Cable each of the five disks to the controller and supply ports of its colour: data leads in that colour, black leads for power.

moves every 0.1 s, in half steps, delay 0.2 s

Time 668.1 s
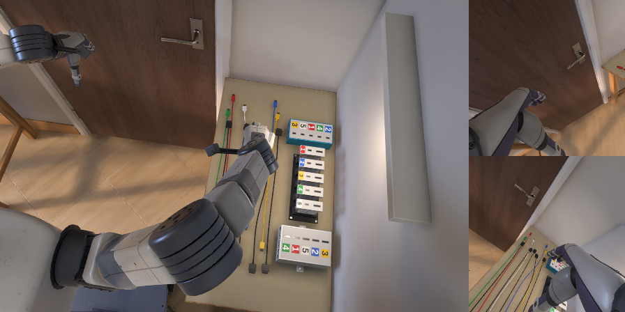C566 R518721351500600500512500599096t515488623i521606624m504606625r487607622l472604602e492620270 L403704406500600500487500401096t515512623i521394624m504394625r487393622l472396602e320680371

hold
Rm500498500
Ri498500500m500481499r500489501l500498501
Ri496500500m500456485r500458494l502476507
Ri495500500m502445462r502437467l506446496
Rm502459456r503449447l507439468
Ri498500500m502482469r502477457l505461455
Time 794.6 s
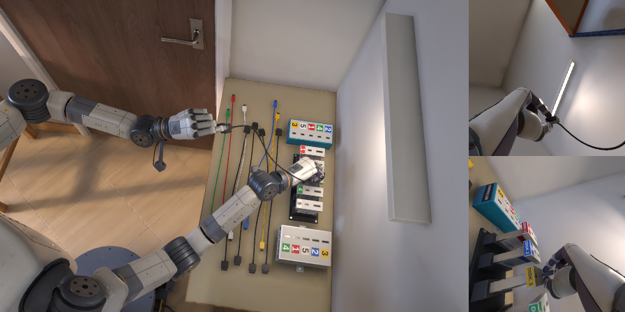C566 R578770352573568490551456574000t509540621i516563625m506543572r490541563l479539558e471765286 L499708362597513522478588542000t510463624i517444625m507455564r490457557l478459552e368715382

Rt507496502i501497499r500499502 Lt502493498i501507498
Rt505505500i501491498m500500497r500500499l501501498 Lt502495499i501506498m499500500r499500500
Rt505512497i502485495r500500497 Lt502496499i500505498m499500500
Rt506509497i502488496m500500497l501501497 Lt503497500i500503499m500500501r500500501l501500501
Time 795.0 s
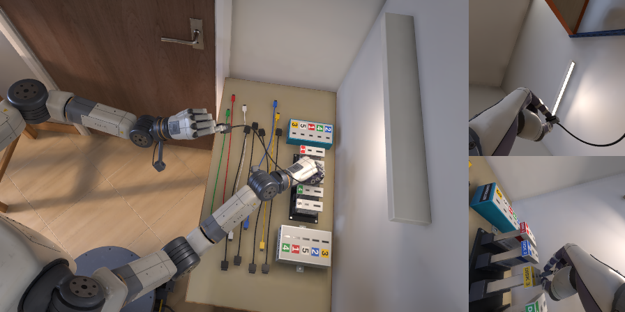C566 R577770352573567490551456574001t511537622i516563624m506543574r490540565l478539559e471765286 L499708362597513522478588542000t510463624i517444625m507456566r490458559l478459553e368715382

Rt505503499i501493498m500500497r500500497 Lt504498499i500502499m500500502l501500502
R501510502t504483505i499508503m500500502r500499503l500500502 Lm500500503r500501503
Rt505480506m500500502r500500505l500499503 Lt503498499i500501499m500500503l500501502
Rt506478506m500501503r500500504 Lt501495499i501503499m500500503r500501502l500501502
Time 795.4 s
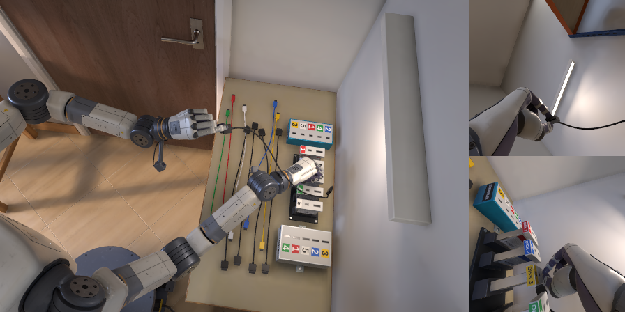C566 R577771352573568490551456574000t512545620i517555622m506543570r490541561l479540556e471765286 L499709362597513522478588542000t512464624i516443625m506456567r490458560l479460554e368716382

Rt507477505i499503501m500500502 L503502501t499489497i502509497m500500501l500500501
Rt507476505l500500501 Lt499481493i503517493m500500499r500499499l500499499
Rt508475505 Lt500477490i503523490m500500497r500500497l501499498
Rt509475504 Lt502479492i503521491m500500497r500500497l501499498
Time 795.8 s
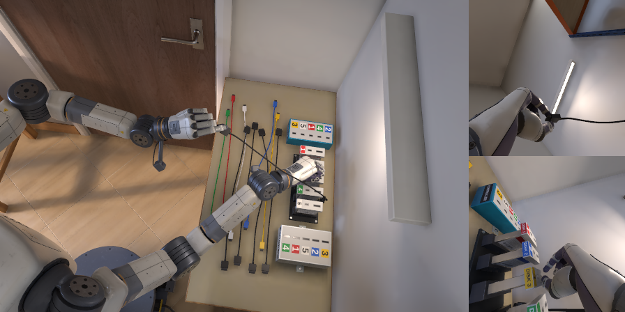C566 R577770353573567490551456574000t512539622i515563625m507543573r490540566l479539559e471765286 L499708362597513522478588542000t512462624i517444625m506456570r490459562l478460556e368715382

Rt510474504 Lt504483493i501518492m500500497r500499497l501499498
Rt510474504 Lt508485495i502514494m500500497r500499497l500499498
Rt511474504 Lt508490497i499507497m500500497l500500498
Rt511473503 Lt511499501i494500500m500499498r500499498l500499498
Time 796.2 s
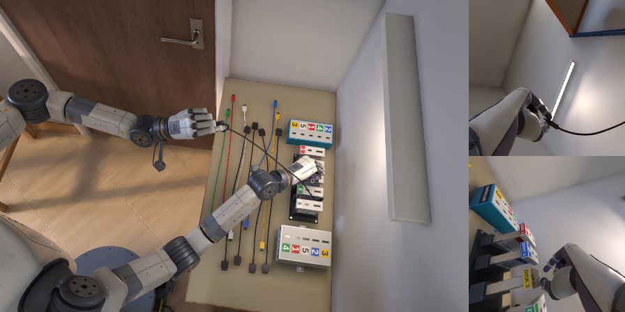C566 R577769353574567490551455574003t513535623i515563625m507543574r490540566l478539560e471765286 L499708362597513522478588542000t505457621i523451623m506456566r490458558l479459553e368716382

Rt512473503 Lt513500502i497501500m500499498
Rt512473503 Lt514501502i499500500m500499499
Rt512473503 Lt513498501m500500501r500500501l500501501
Rt512472502 Lt507496500i500502499m500501502r500501502l500501502
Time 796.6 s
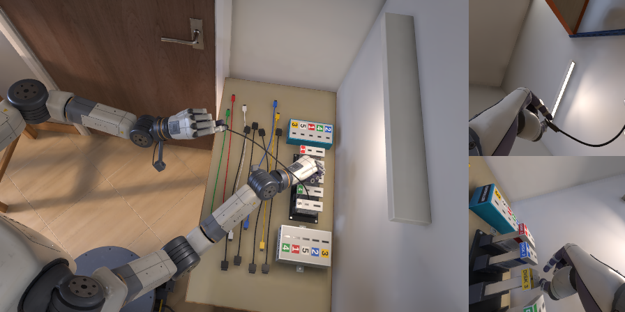C566 R577769353574567490550455574004t513534623i515563625m507543574r490540566l478539560e471765286 L499708362597513522478588542000t504461622i517448625m506455563r490457556l478458551e368716382

Rt513472502 Lt503499500i500499500m500501503r500501503l501501503
Lt502504501i499495501m500501510r500502508l501502507
Rt513472502
Rt513472502 Li499497501
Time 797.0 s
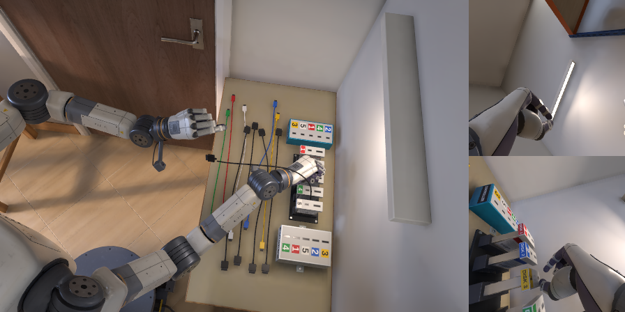C566 R577768353574567490550455574006t514532624i515563625m507543574r490540566l478539560e471765286 L499708362597513522478588542000t514460623i517447624m506456566r490458559l479459553e368716382

Lr500500502l500500502
Rt514472502
Lr500500501
Rt514471502
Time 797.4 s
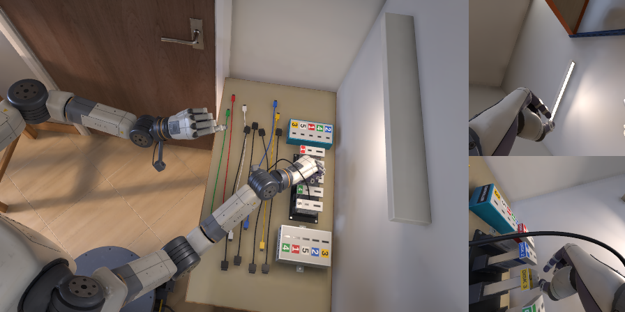C566 R577768353574567490550455574006t514532624i515563625m507543574r490540566l478539560e471765286 L499708362597513522478588542000t515463624i516443626m506456574r490460565l479461559e368716382

hold
hold
Rt513471502
hold
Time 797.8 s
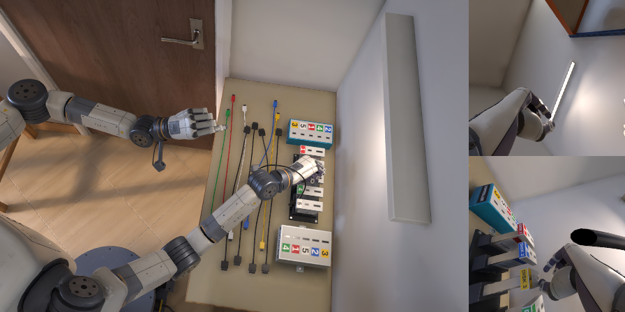C566 R578768353574567490550455574006t515532624i515563625m507543574r490540566l478539560e471765286 L499708362597513522478588542000t515464624i516443626m506456574r490460566l479461560e368716382

Rt512471502
hold
Rt512471501 Lt500503500i500497500
R500526496 L505504502502498499500t500513500i499487500
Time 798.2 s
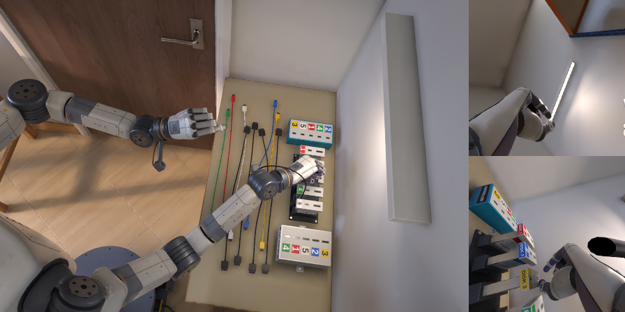C566 R577768353574567490550455574007t514531624i515563625m507543574r490540566l478539560e471765286 L499708362597513522478588542000t515464624i516443626m506456574r490460566l479461560e368716382

R501520497500502504500t511471501 L503506503506496498500
R500516500t511471502 L501510504507494497500
R499518498499500503500t510473502 L501512504509492496500
Rt509474502 L500512506511490496500
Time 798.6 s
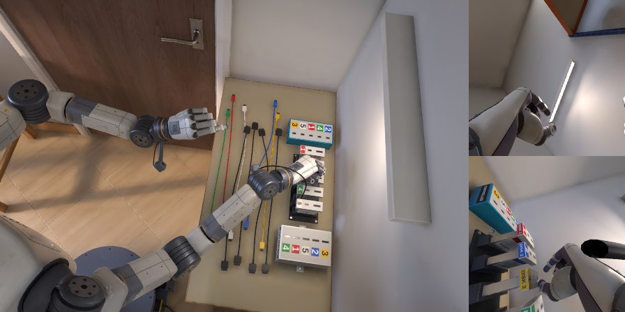C566 R578768353574567490551455574009t515529624i515563625m507543574r490540566l478539560e471765286 L499709363596512524479587544016t515475624i515432626m506456574r490460566l479461560e368716382

R499522496t508476501 L500512506513490495500
Rt508477501 L498516505515490494500
Rt507478501 L496518506517488493500
R499520496t507479501 L494520507519486493500
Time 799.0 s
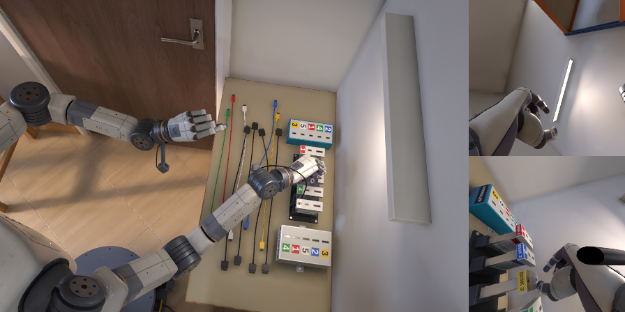C566 R578767353574566491550455574011t516527625i515563625m507543574r490540566l478539560e471765286 L498711364595506531478584550018t515476624i515430626m506456574r490460566l479461560e368719381

R497516497t506480502 L494522507521486492500e499514496
R489510500 L491528505522486491500e499512496
R481506501t505482502 L488528507522488491500
R474500506t504493500e488510496 L485532506522488489500
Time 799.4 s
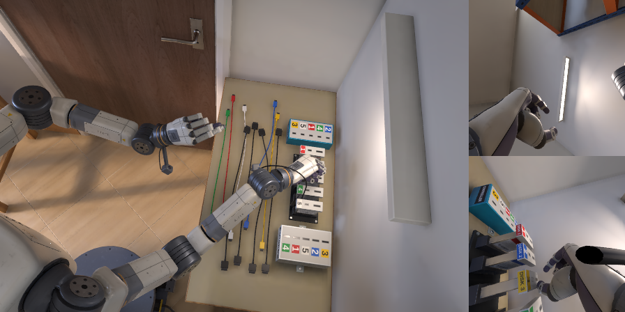C566 R577767353574567490550455574012t515526625i515563625m507543574r490540566l478539560e471765286 L496714366592496540478578558018t515477624i515430626m506456574r490460566l479461560e368722381

R466490511t502502500e492510490 L479532506524488489500
R455486516t501506500e488512492 L473536502524488491500
R446484517t500511499e484512493 L470534501524488491500
R443480518502504499500t500513499e490512491 L468540502522490491500
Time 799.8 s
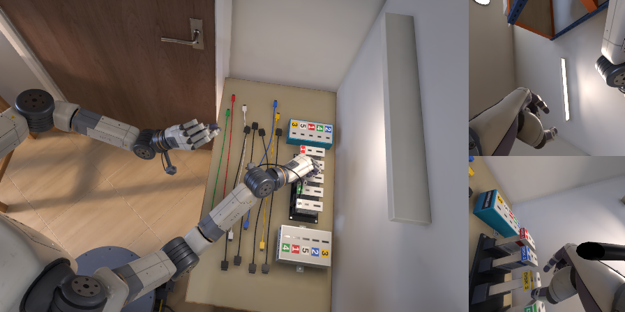C566 R572767354573567490551456574027t519511627i515563625m507543574r490540566l478539560e469767285 L493720367587482546478569569018t515477624i515430626m506456574r490460566l479461560e366726380

R445474513502508499500t497513498e501506487 L467542502522492491500
R453460505501510497500t497510498e502502495 L465542499521494492500
R463450497500512496500t497506499e495498510 L464542495521496492500
R472442494500514496500e503492514 L465542492521496494500
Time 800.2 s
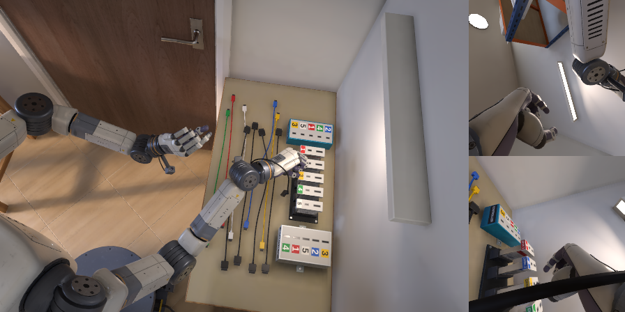C566 R561762357573567488553455572012t518526625i515563625m507543574r490540566l478539560e468769283 L486728367582469548477559577018t515477624i515430626m506456574r490460566l479461560e363731380

R476438492500516496500t499501500e515486511 L467544493524494495500
R478438493500514496500e512484515 L475544490523492498500
R480438493500514496500e503486525 L482546486524490501500
R478438493499512498500e499484530 L489544483525490503500
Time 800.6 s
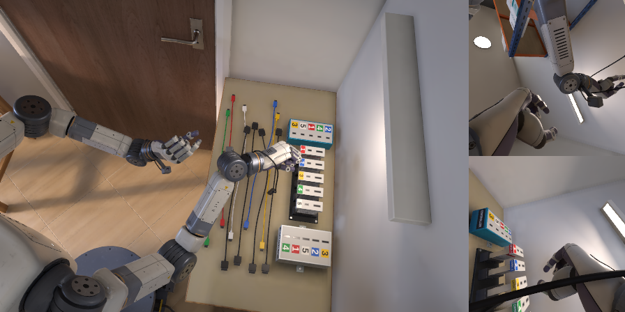C566 R555750356574564481558453566008t516530625i515563625m507543574r490540566l478539560e469767285 L479736366579459545477548585018t515477624i515430626m506456574r490460566l479461560e360734380

R474438495499512498500e506482526 L495544482524488506500
R475440497500512496500e521476515 L504538481522488507500
R477440496500512496500e521476515 L509536479521488509500
R479444495501512497500 L513532478521488509500
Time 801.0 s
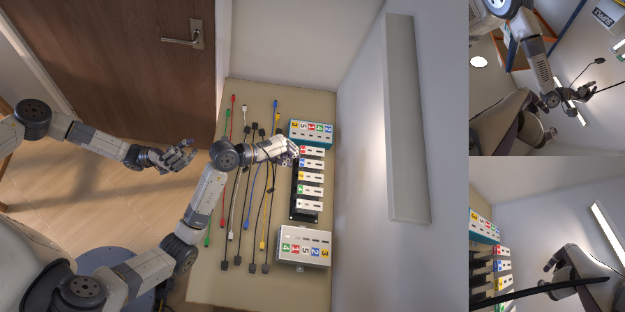C566 R550738355574563475562451561008t515530624i515563625m507543574r490540566l478539560e470763290 L477744362577453544469532589018t515477624i515430626m506456574r490460566l479461560e359737378

R477448496501510497500 L515530479519488510500
R478450498499508498500 L516526481514488509500
R480456499499508498500e510478520 L518522485513488510500
R484458498499508498500e515478516 L518520485512490508500
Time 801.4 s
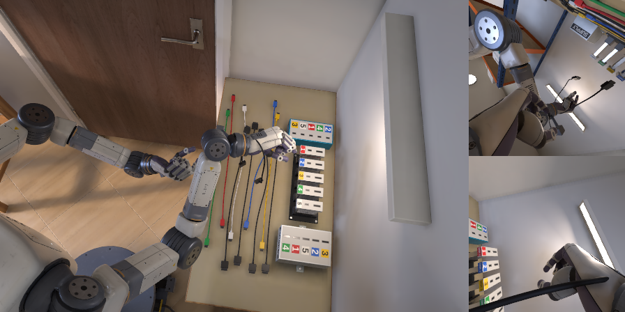C566 R545727354573561470565449556008t515530624i515563625m507543574r490540566l478539560e472759294 L479751358576452543460518590018t515477624i515430626m506456574r490460566l479461560e361740376

R486464497499508498500e519478510 L516516485512490508500
R486468497499506498500e516480509 L514514486509492507500
R489472498501506497500 L513512489507494506500
R491476499 L512512491507494506500
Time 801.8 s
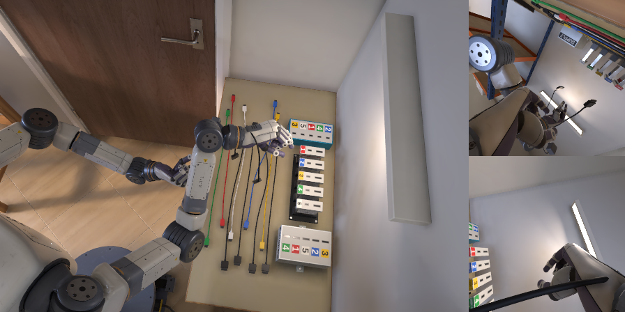C566 R542718353572560466568449553008t515530624i515563625m507543574r490540566l478539560e475755297 L483754355575452545452508588018t515477624i515430626m506456574r490460566l479461560e362742374

R491480499500504500500 L510508494507494506500
R494484500 L509506495
R494490500500502500500 L507504495503498501500
R497494499 L505504496503498501500
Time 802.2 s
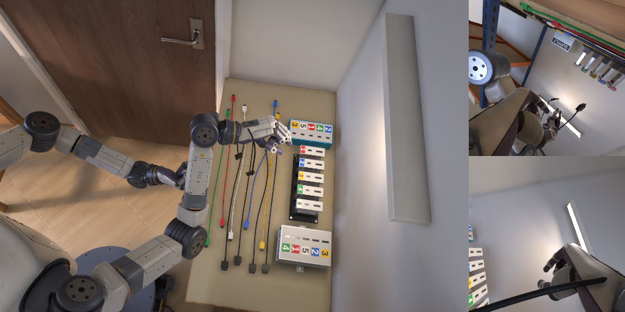C566 R540714353572559464569448551008t515530624i515563625m507543574r490540566l478539560e475753299 L485757353575453546449502586018t515477624i515430626m506456574r490460566l479461560e363744373

hold
R500498500
hold
hold
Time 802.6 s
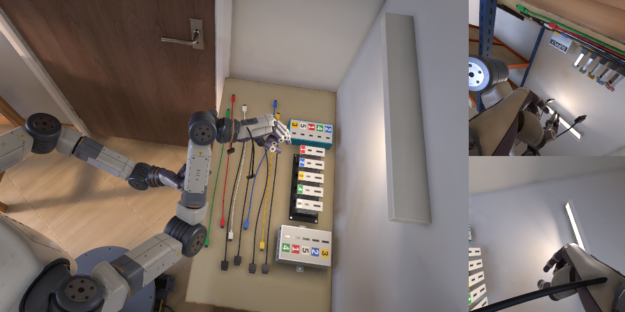C566 R540712353572559464569448550008t515530624i515563625m507543574r490540566l478539560e475752300 L486757353575453546448500585018t515477624i515430626m506456574r490460566l479461560e364744372

hold
hold
L498500501
L494498502
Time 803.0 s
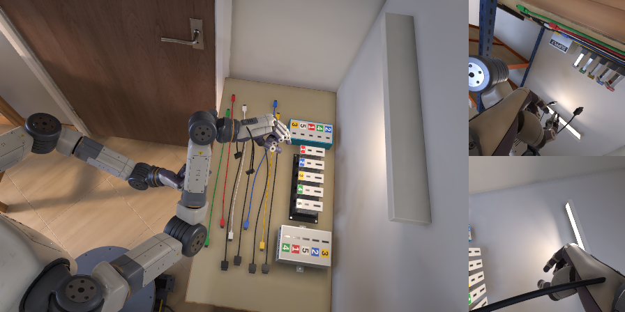C566 R540712353572559463569448550008t515530624i515563625m507543574r490540566l478539560e475752300 L486757353575453546448500585018t515477624i515430626m506456574r490460566l479461560e364744372

hold
hold
hold
hold
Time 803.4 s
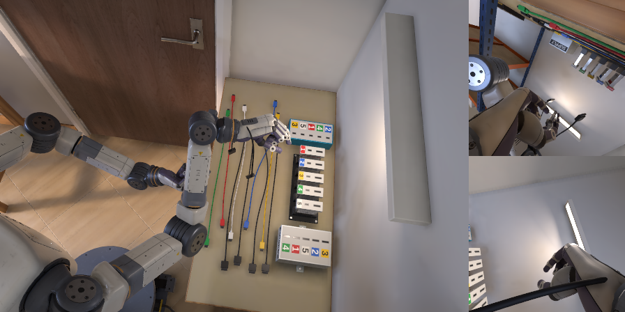C566 R540712353572559464569448550008t515530624i515563625m507543574r490540566l478539560e475752300 L485757353575453546448500585018t515477624i515430626m506456574r490460566l479461560e363744373

hold
hold
hold
hold
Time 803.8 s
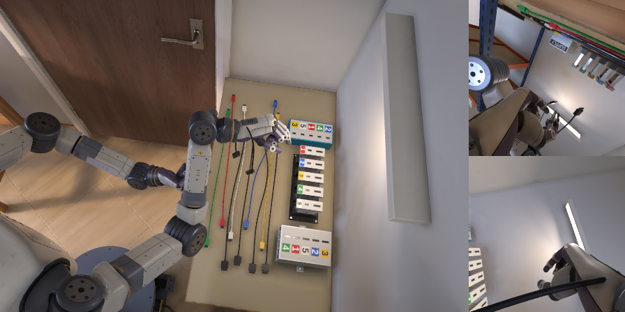C566 R540712353572559464569448550008t515530624i515563625m507543574r490540566l478539560e475752300 L485757353575453546448500585018t515477624i515430626m506456574r490460566l479461560e363744372

hold
hold
hold
hold
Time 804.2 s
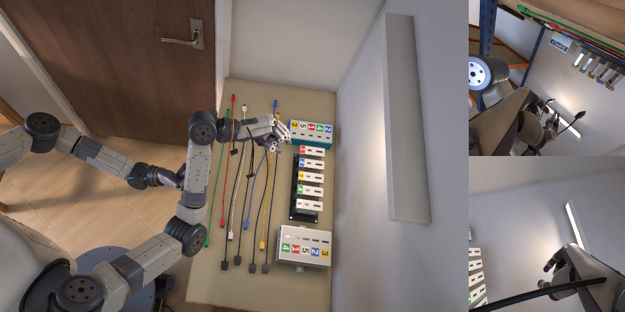C566 R540712353572559464569448550008t515530624i515563625m507543574r490540566l478539560e475752300 L485757353575453546448500585018t515477624i515430626m506456574r490460566l479461560e363744372

hold
hold
hold
hold
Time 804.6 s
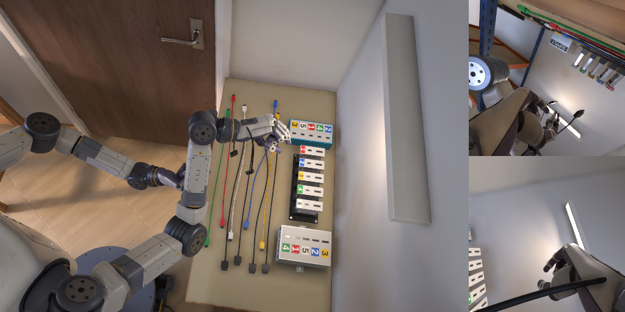C566 R540712353572559464569448550008t515530624i515563625m507543574r490540566l478539560e475752300 L485757353575453546448500585018t515477624i515430626m506456574r490460566l479461560e363744372

hold
hold
hold
hold
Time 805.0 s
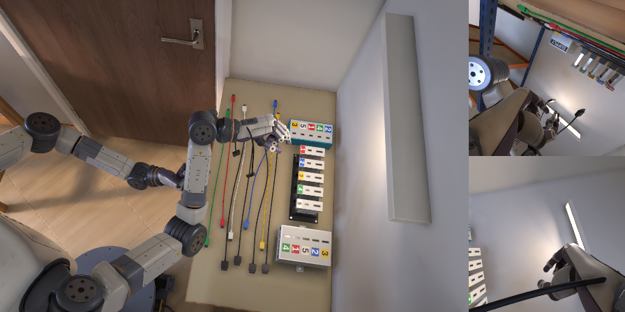C566 R540712353572559464569448550008t515530624i515563625m507543574r490540566l478539560e475752300 L485757353575453546448500585018t515477624i515430626m506456574r490460566l479461560e363744372

hold
hold
hold
hold
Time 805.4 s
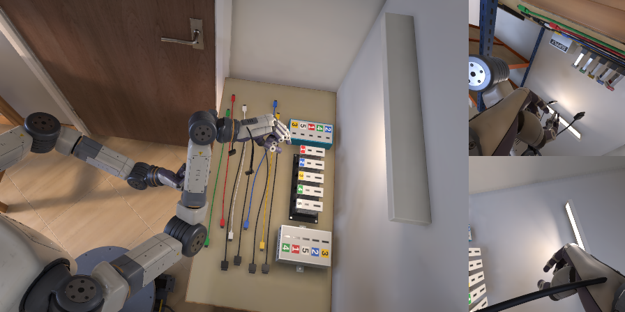C566 R540712353572559464569448550008t515530624i515563625m507543574r490540566l478539560e475752300 L485757353575453546448500585018t515477624i515430626m506456574r490460566l479461560e363744372

hold
hold
hold
hold
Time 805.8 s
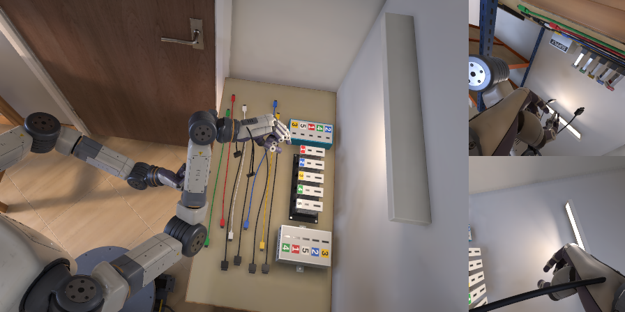C566 R540712353572559464569448550008t515530624i515563625m507543574r490540566l478539560e475752300 L485757353575453546448500585018t515477624i515430626m506456574r490460566l479461560e363744372

hold
hold
hold
hold
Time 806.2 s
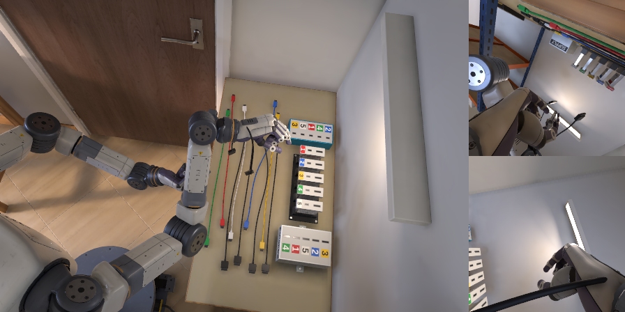C566 R540712353572559464569448550008t515530624i515563625m507543574r490540566l478539560e475752300 L485757353575453546448500585018t515477624i515430626m506456574r490460566l479461560e363744372

hold
hold
hold
hold
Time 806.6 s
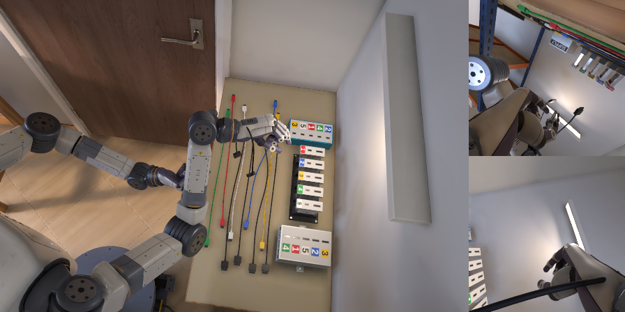C566 R540712353572559464569448550008t515530624i515563625m507543574r490540566l478539560e475752300 L485757353575453546448500585018t515477624i515430626m506456574r490460566l479461560e363744372

hold
hold
hold
hold
